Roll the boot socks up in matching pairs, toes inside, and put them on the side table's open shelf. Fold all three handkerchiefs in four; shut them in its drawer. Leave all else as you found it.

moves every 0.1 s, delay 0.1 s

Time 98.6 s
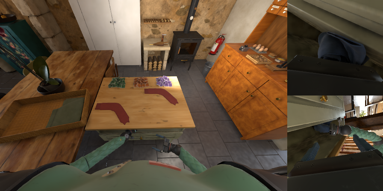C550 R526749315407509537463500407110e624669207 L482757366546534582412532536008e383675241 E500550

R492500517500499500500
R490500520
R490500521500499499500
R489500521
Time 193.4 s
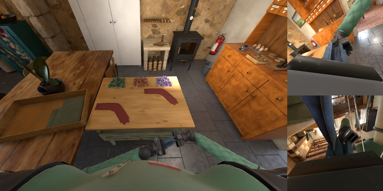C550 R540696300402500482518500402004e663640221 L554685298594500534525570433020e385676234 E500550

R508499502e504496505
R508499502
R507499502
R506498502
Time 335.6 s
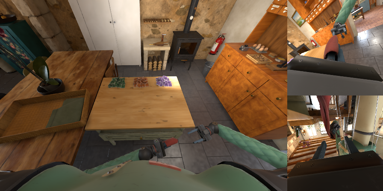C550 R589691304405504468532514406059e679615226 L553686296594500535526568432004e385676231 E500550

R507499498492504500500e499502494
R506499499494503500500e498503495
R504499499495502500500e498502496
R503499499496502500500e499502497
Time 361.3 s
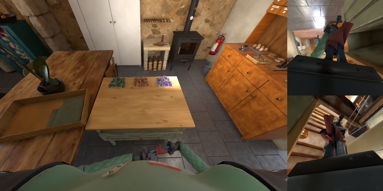C550 R542753296409464477493566425011e611678229 L531748293588538529485464592011e377672239 E500550

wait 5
L498498498
L495497498
L491496497
L488494495
L485492494
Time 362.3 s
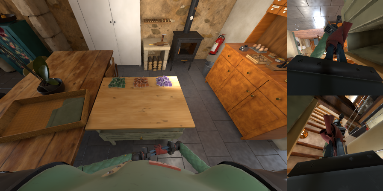C550 R542753296409464477493566425011e611678229 L529747292588538529485464592011e375671239 E500550

L483491494500500499503
L483490494
L485489493500500500511
L485487494
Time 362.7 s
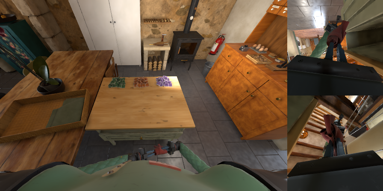C550 R542753296409464477493566425011e611678229 L523744290588538529485464592015e369667236 E500550

L486486495500500500505
L488486496
L491488496
L494491497
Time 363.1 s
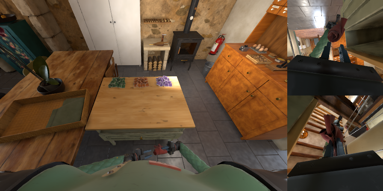C550 R542753296409464477493566425011e611678229 L516738288588538529485464592028e361662235 E500550

L496494498
hold
L499498499500500500503
L500499499
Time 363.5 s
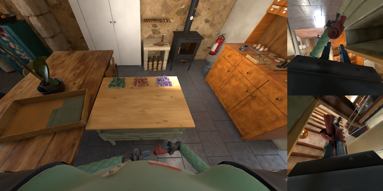C550 R542753296409464477493566425011e611678229 L515736287588538529485464592028e359661235 E500550

hold
hold
hold
R501498500500501499500 L498496500
R502498502500503498500 L496492500
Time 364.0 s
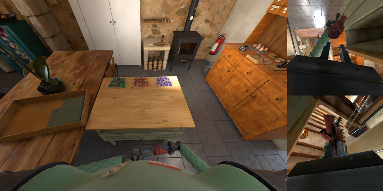C550 R542753296409465477493566425011e612678229 L515736287588538529485464592031e359660235 E500550

R504497504500506497500 L492486499
R505496505499509495500 L489481499500500500504
R507495507499512493500 L487476499e481485508
R508495509499514493500 L484474499501500500506e479482509
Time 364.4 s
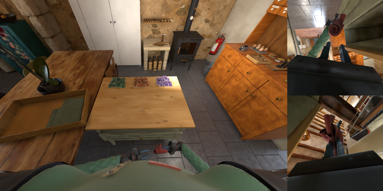C550 R544752299405471487490566425011e616676221 L511729287588538529485464592031e353655237 E500550

R509494510499514493500 L484472499e478480510
R509495509499514492500 L484471500500500499509e479479509
R508495510498515492500 L484473500
R505495511497515493500 L485475500
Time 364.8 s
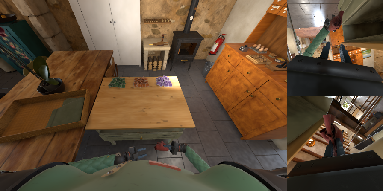C550 R547751303402482507483566427011e620672210 L504718287588538530485464592040e343646241 E500550

R502496512497515494500 L487475500
R499496513497515494500 L488476501500500500504
R496497514496516495500 L489478502
R494497515495517496500 L490480502
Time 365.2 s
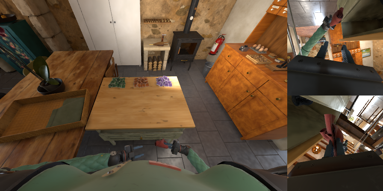C550 R548749308404491526475565428011e619671202 L499709288588538530485464592044e338640243 E500550

R492498516495517496500e486500477 L491481502
R491497516495517496500 L492481502501500500504
R491498515494517496500 L491482502
R492498516494517496500 L492482502
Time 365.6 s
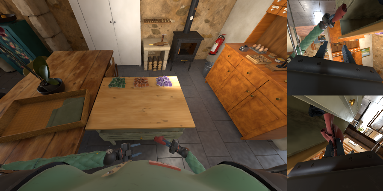C550 R545748316414501551460561432010e612670190 L494700289588538530485463592048e332632247 E500550

R492498516495515497500 L492483502
R493498517496514497500 L493482502
R493498520496512497500 L493483503
R494498522497510498500 L495484503500500500503
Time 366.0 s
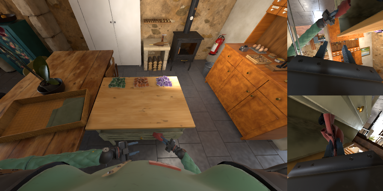C550 R542748323427510568450559437010e603672185 L491692291588538530485463592048e328626249 E500550

R494499526498506499500e492507513 L496486502
R495500528499504499500e496508520 L496487502
R496500529 L497488502
R496499529 L498489501
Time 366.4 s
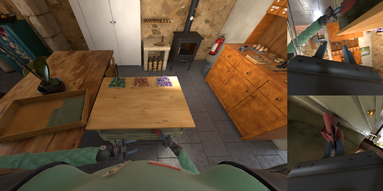C550 R539748334433514573446559439010e601674190 L489687292588538530485464592051e326622251 E500550

R497499531 L498490501
R498500531 L498491502
R500499531 L498492501
R502499531 L499494501
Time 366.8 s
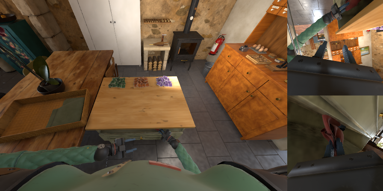C550 R538749348433514573446559440010e600679204 L487683293588538530485464592051e324618252 E500550

R504499531e503505531 L499495501
R505501530 L499495501
R505500527 L499495500
R503500523 L500496500
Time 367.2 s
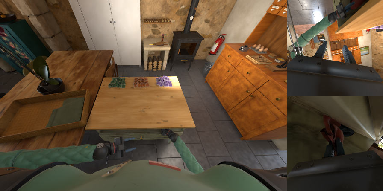C550 R539749360433514573446559440010e601680213 L487682293588538530485464592051e324617253 E500550

R503499516 L500497500
R502499509
R502498504
hold
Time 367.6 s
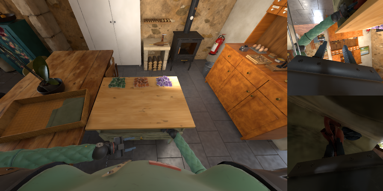C550 R540749368433514573446559440010e600681220 L486681294588538530485464592051e323616253 E500550

hold
hold
R500499500
hold
R501499500500500501500
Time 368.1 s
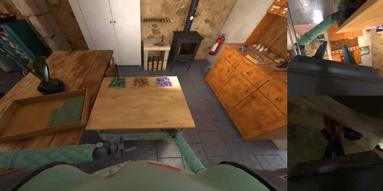C550 R540749368433514573446559440010e600681220 L486681294588538530485464592051e323616253 E500550

R502499500 L502499499
hold
hold
hold
R501500499499501501500
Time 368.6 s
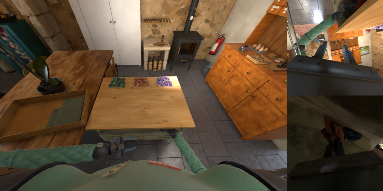C550 R540750368433514573446558439010e600681221 L486681294588538530485464592051e323616253 E500550

R502500500497501503500
R503500501494502505500
R504501502492502507500
R504502502490503509500
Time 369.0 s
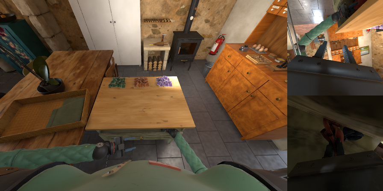C550 R541750369434515573441550436010e602681222 L486681294588538530485464592051e323616253 E500550

R505502502489503510500
R506501502488503510500e516495510
R506501502487503511500e518495511
R505502502487503511500
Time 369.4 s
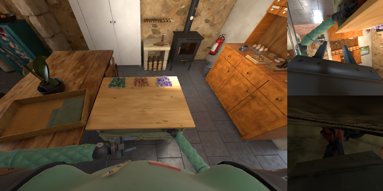C550 R543751370434518573433532432010e606680224 L486681294588538530485464592051e323616253 E500550

R505503502488503510500
R506502503488504510500e508497508
R505501502487504511500e504498506
R505501502487503511500e505498507
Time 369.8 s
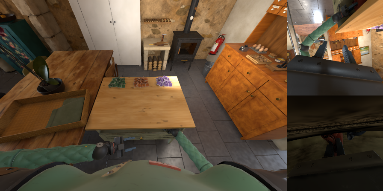C550 R545753371435521573426505433010e612678227 L486681293588538530485464592051e323616253 E500550

R506501503488504511500e509497510
R506502503488504510500e508498509
R506502503488504510500e504498507
R505501503488504511500e506497508
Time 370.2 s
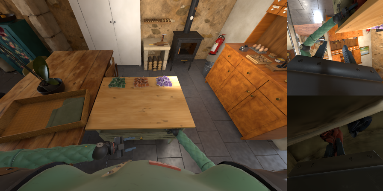C550 R547754373435524572424482438010e615677229 L486681294588538530485464592051e323616253 E500550

R505501502488504511500e510496510
R505501502489503509500e510496510
R505501502490503508500e506497508
R504500501493502505500e501499505
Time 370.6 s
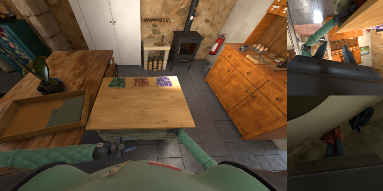C550 R549755374435527571425462446010e618675232 L486681293588538530485464592051e323616253 E500550

R502500500496501503500e498501502
R501499500498501502500
hold
R501499499
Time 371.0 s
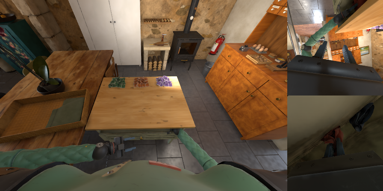C550 R549755374436528571425458449010e618675232 L486681293588538530485464592051e323616253 E500550

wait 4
R501499499
hold
hold
hold
R500498499500500502500
R500496498499501503500
R499494498499501506500
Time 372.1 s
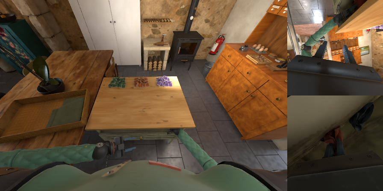C550 R549755374435527571426456449010e617675231 L486681293588538530485464592051e323616253 E500550

R498491498499501508500
R496489497498502510500
R496489496497502512500e485506491
R495491495496502513500
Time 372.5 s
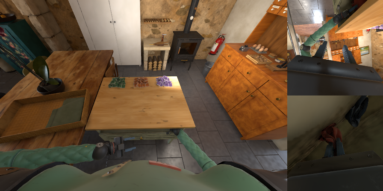C550 R548751373434520572432445452010e614677228 L486681293588538530485464592051e323616253 E500550

R496493495494503512500
R497495496493503511500e494502497
R497498497492502510500e492503497
R498501498492502508500
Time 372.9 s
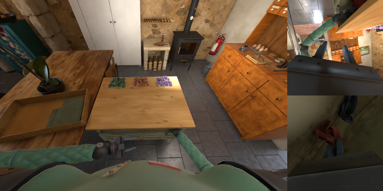C550 R546749371433516573440430461010e610678226 L486681294588538530485464592051e323616253 E500550

R500503498492502505500
R503505500493501503500
R505506502495500500500
R506506504497500498500
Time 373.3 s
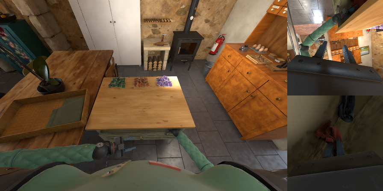C550 R547752372434520572443424469010e613677227 L486681294588538530485464592051e323616253 E500550

R507505506498500497500
R507503505499500497500
R506502504500499497500
R504501503500499497500
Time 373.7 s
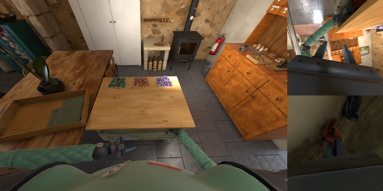C550 R549754374435525572439427469010e616676231 L486681293588538530485464592051e323616253 E500550

R503500502
hold
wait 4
R501499500500500500515
R501499500501501499530
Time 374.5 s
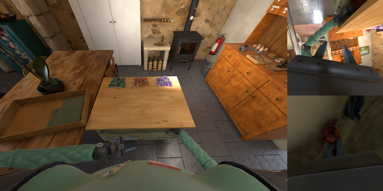C550 R550754375435526571438428469010e617676232 L486681293588538530485464592051e323616253 E500550

R501499499502500498500
R500499499502499497528
R500498500504498495500
R500499499507497493504
